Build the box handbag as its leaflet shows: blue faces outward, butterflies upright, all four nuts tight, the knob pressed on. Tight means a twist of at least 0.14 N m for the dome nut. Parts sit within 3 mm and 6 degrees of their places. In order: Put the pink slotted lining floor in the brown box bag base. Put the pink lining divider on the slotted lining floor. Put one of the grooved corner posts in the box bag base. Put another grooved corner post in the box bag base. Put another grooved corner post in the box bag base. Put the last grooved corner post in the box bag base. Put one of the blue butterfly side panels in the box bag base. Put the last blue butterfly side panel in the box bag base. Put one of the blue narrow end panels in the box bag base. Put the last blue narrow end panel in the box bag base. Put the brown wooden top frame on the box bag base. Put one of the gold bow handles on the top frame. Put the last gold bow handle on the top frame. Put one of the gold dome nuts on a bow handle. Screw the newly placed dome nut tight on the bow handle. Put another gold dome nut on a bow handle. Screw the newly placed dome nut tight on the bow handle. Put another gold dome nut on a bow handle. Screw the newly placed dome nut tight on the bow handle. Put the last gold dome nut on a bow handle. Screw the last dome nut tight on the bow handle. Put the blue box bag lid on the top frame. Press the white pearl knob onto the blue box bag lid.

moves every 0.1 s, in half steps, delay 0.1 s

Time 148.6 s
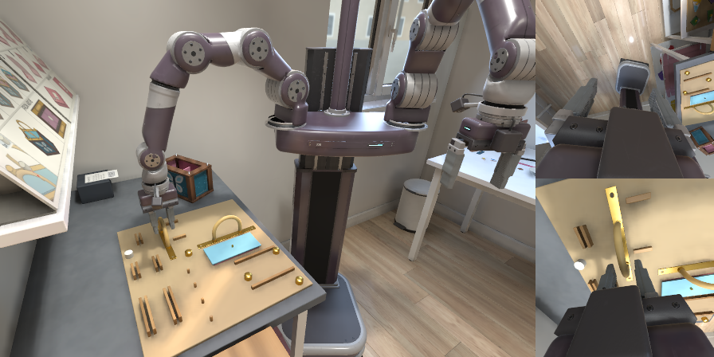C526 R425626420500600500586500552035e453506435 L604562377500600499400500499094e607463432

hold
hold
hold
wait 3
R501468502
R501436504
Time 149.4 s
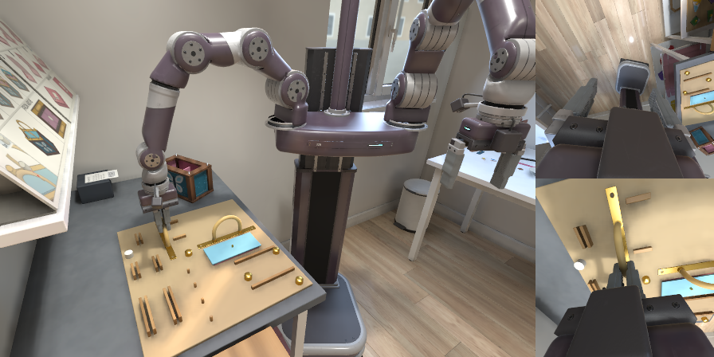C526 R425624420500600500586500552011e454504435 L604562377500600500400500499094e607463432

R502416518500498500500
R505412535499494498500
R503422561500490500500
R503438585502488499500
R504450609502486499500
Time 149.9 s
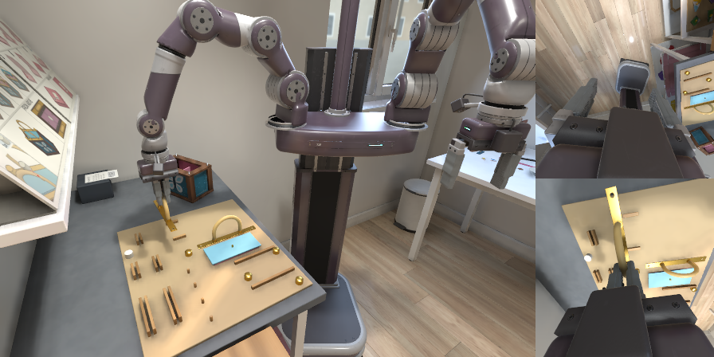C526 R425604431500600499582501557011e459486446 L604562377500600500400500499094e607463432

R504454623502482499500
R506454629502482499500
R507454631503482501500
R507454631503482501500
R505454632502482499500
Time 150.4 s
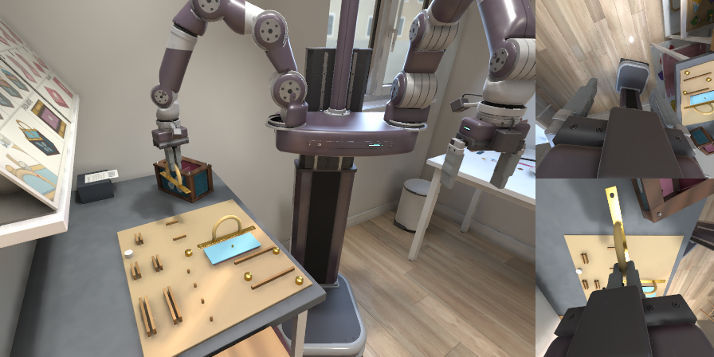C526 R426592464500600499572501570011e465476466 L604562377500600500400500499094e607463432

R504456630502482499500
R504456630503482501500
R505456628503482501500
R506460622503482498500
R505474606503484501500
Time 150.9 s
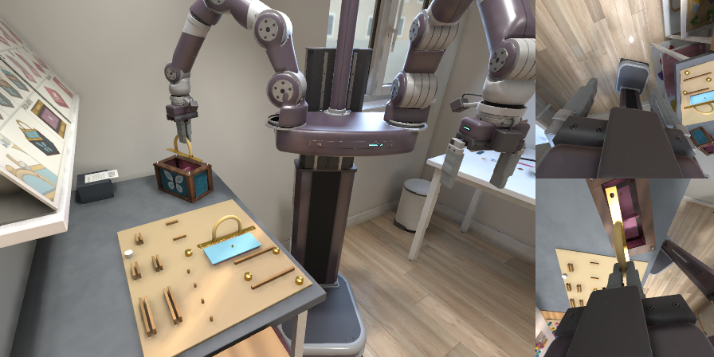C526 R427581498500600498559501581011e471471483 L604562377500600499400500499094e607463432

R504494584503488501500
R505522560503492501500
R503544539502494499500
R502548521
R502540506
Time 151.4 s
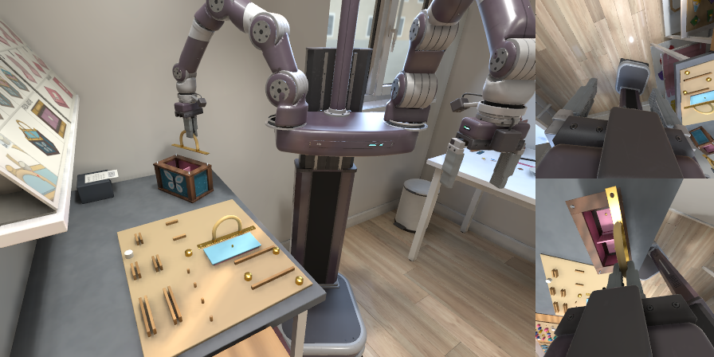C526 R427588512501600499553500585011e467477492 L604562377500600499400500499094e607463432

R501522502
hold
hold
hold
hold
hold
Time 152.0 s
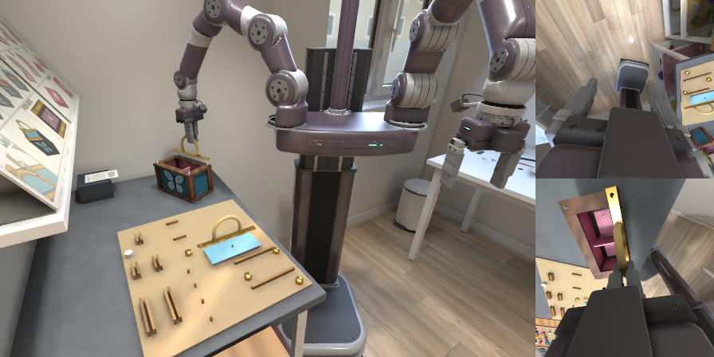C526 R427591512501600499553500585011e466479492 L604562377500600499400500499094e607463432

R503498498
hold
hold
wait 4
R503500501
R501504502499502503500
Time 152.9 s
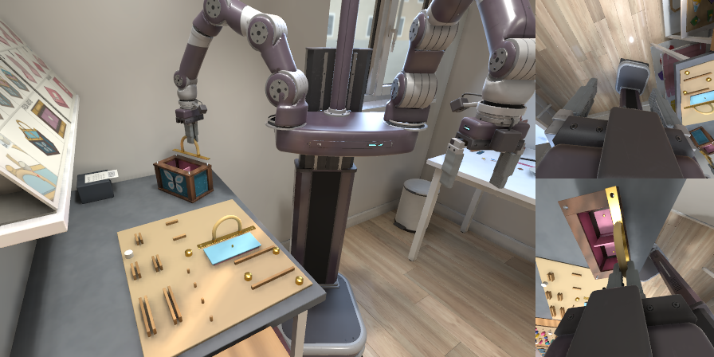C526 R427591512501600499553500585011e466479492 L604562377500600499400500499094e607463432

R501506502
R503506501
R503508501500500500500
R502508499
R502508499
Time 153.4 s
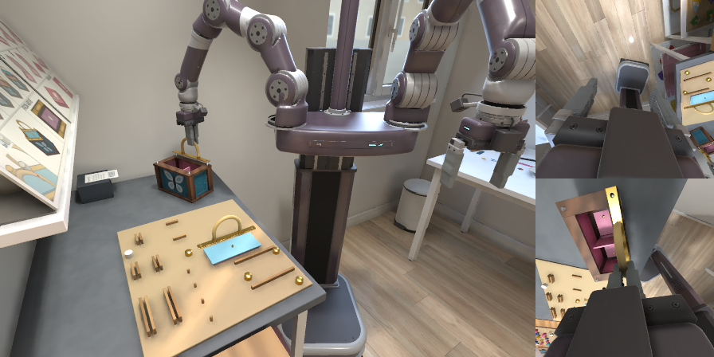C526 R427594512500600499554501584011e465480493 L604562377500600499400500499094e607463432

R503508501
R503508501
R503508501
R502508499
R502508499
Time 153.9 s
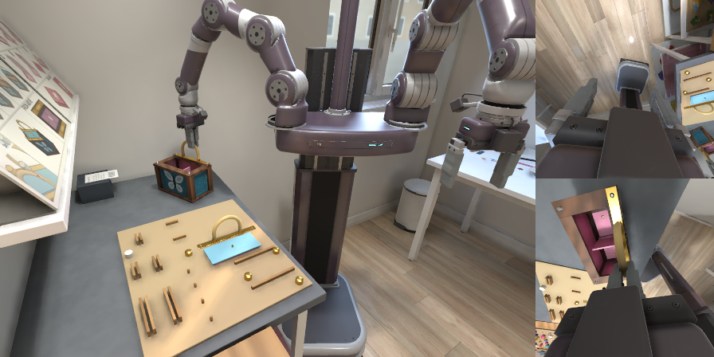C526 R427597512500600499554501584011e464482494 L604562377500600499400500499094e607463432

hold
R503500501
hold
hold
R503500501500500500513
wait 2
